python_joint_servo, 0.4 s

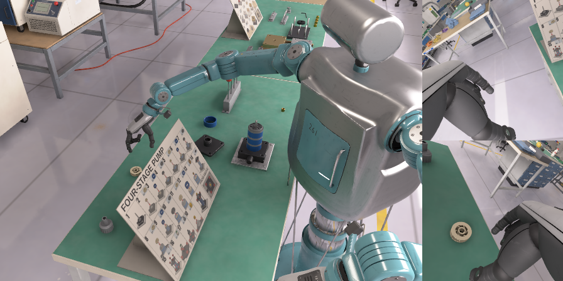R joints 52 61 -55 67 80 -40 6, 567 -472 873, 1 17 -98, 100 -8 0, 45, tips 15 6 124, 15 87 125, 6 44 74. L joints 64 70 -37 96 88 -76 2, 507 387 1107, -5 -13 -99, -94 34 0, 44, tips 15 -6 124, 15 -87 125, 6 -44 74. Torso joints 337. Base. Camera 795 658 1783, -33 -72 -62, -91 42 0
right.servo_j([0.903, 1.062, -0.965, 1.168, 1.399, -0.697, 0.105])
right.gripper.move(0.045)
right.move_thumb(0.015, 0.006, 0.124)
right.move_index(0.015, 0.087, 0.125)
right.move_middle(0.006, 0.044, 0.074)
left.servo_j([1.120, 1.225, -0.650, 1.672, 1.544, -1.330, 0.040])
left.gripper.move(0.044)
left.move_thumb(0.015, -0.006, 0.124)
left.move_index(0.015, -0.087, 0.125)
left.move_middle(0.006, -0.044, 0.074)
torso.move(0.337)
base.move(0.000, 0.000, 0.000)

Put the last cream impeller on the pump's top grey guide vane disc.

right.servo_j([0.902, 1.061, -0.965, 1.165, 1.400, -0.695, 0.102])
left.servo_j([1.122, 1.222, -0.651, 1.672, 1.542, -1.332, 0.042])
left.move_middle(0.006, -0.043, 0.074)
base.move(0.014, 0.020, 0.060)
